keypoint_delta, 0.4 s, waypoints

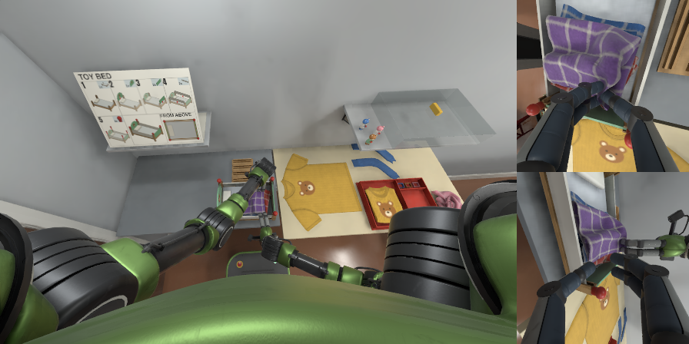R 17 914 231, -16 49 86, -1 -87 49, 21, tips 0 -19 146, 12 19 146, -12 19 147. L 9 933 403, -7 96 -26, -8 25 96, 0, tips 0 4 147, 12 -7 148, -12 -8 147. Base. Camera 1063, 0 88 47, 100 0 0

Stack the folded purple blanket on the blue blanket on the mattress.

R500501501500503497500495501t500500500i500500500m500501501 L500504504499500500499500500t500481490i500516493m500515493 B500500500
